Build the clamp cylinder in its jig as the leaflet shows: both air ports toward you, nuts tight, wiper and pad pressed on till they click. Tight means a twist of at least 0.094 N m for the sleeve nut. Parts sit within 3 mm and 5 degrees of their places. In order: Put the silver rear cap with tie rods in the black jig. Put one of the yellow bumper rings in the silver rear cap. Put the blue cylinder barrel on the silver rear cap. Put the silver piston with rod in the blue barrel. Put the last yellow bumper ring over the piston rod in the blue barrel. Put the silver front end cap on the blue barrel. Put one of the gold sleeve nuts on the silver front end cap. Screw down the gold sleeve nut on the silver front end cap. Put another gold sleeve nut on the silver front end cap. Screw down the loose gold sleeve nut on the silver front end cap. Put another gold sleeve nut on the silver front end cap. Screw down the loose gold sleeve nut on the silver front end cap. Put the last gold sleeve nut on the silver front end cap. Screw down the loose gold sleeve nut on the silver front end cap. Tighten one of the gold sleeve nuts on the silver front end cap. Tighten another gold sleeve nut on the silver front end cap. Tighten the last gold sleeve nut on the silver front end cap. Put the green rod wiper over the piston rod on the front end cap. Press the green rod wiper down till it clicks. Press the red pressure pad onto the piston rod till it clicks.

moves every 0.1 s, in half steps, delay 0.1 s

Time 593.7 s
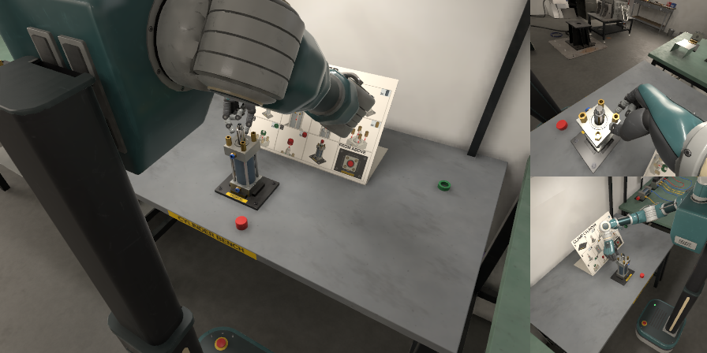C542 R475645458493590457401499515010t515529625i515565625m506544574r490541566l479539560e529597402

R502500498500526500500
R500500498500520500500
hold
hold
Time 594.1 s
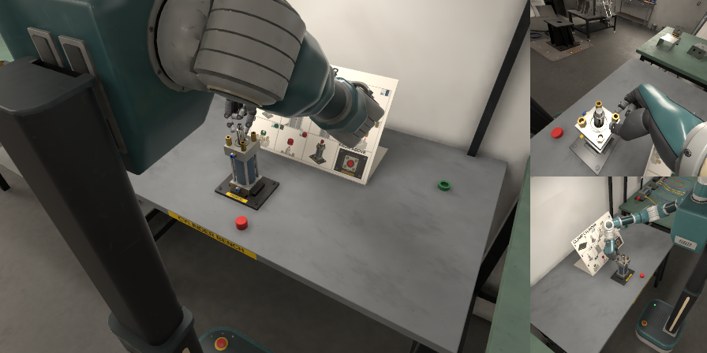C542 R475645458486590460405499531009t515530625i516564625m506544574r490541566l479539560e533599397

hold
Rt500506500i500495500
hold
Rt500506500i500495500
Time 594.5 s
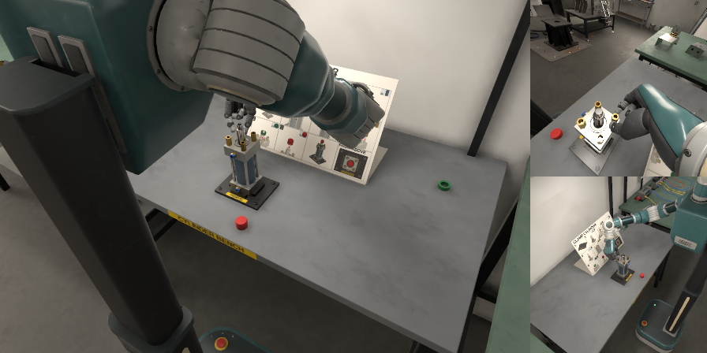C542 R475645458486590460405499531005t515532625i516562626m506544574r490541566l479539560e533599397

Rt500501499i501495500
Rt500500499
Rt501515495i502487495m500500499r500500499l500500499
Rt503529489i504477489m500500497r500500497l500500497
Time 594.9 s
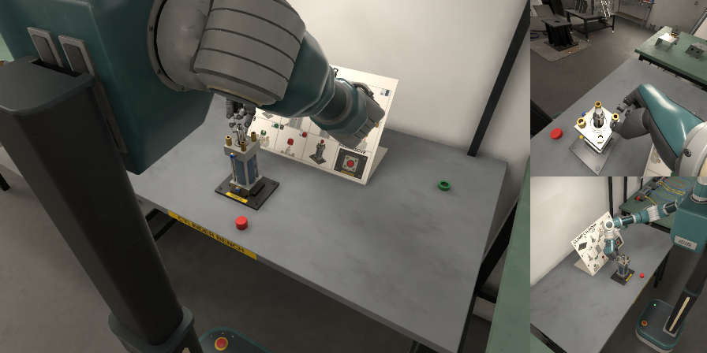C542 R475645458486590460405499531002t515533625i516557626m506544574r490541566l479539559e533599397

Rt504538482i506469482
Rm500500497r500500497l501500497
Rm500500497r500500497
Rm500500497l501501498
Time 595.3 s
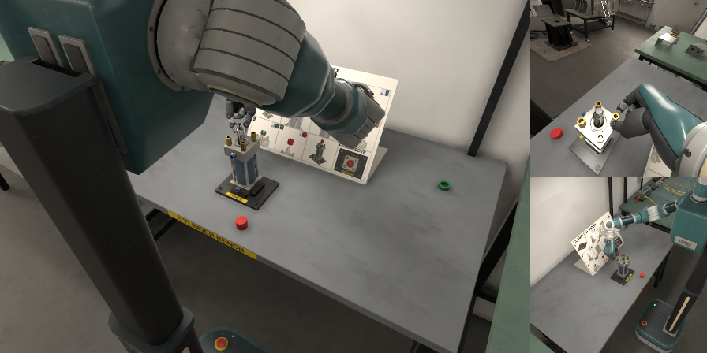C542 R475645458486590460405499531000t515535624i516557625m506544571r490540562l479539556e533599397

Rm500500497r500500497l500500498
hold
Rm500500497r500501497l500500498
R496498498500510500500
R498498498500530500500m500500497r500501498l500501498
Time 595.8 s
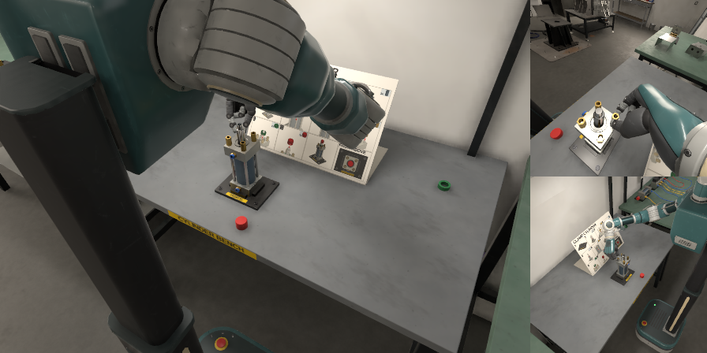C542 R475645458486590460405499531000t515535624i516557625m506544566r490541558l479540553e533599397

R500498496500546500500
R502498496500552500500t506535483m500501498r500501499l500501499e531516444
R500498498500542500500
R498500500500522500500
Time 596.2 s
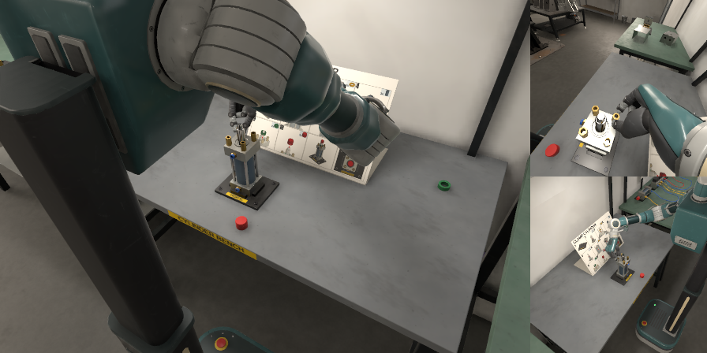C542 R476645458474590466421500561000t511537624i517557625m507545563r490542557l478541551e539603386

Rt510534483i506468482m500500499r499501499
hold
hold
hold
